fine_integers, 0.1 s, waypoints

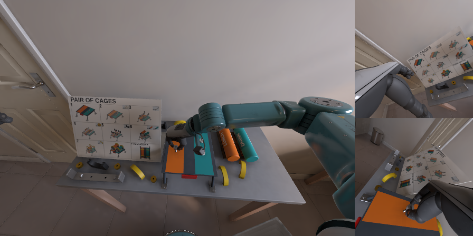R 435 -90 907, 0 1 -100, 68 74 1, 5, tips 15 33 124, 15 62 125, 6 45 62. L 389 299 1151, 0 0 -100, -100 0 0, 96, tips 15 12 123, 21 -106 124, 4 -106 125. Base. Head -15 43. Camera 163 -22 1329, 71 -19 -68, -26 -96 0
43509,-9008,90710,-11373,-29223,-199,545,1529,3311,12372,1539,6181,12492,638,4531,6233,38886,29949,115139,22188,-22192,46,9600,1518,1201,12309,2118,-10567,12423,410,-10621,12529,0,0,0,-2679,7480

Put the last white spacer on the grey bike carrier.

43499,-9010,90122,-11469,-29182,-5,0,1575,4216,12125,1684,5203,12194,635,4467,6317,38886,29952,115139,22218,-22210,-2,9600,1518,1200,12309,2118,-10567,12423,410,-10621,12529,1,1,1,-2595,7475
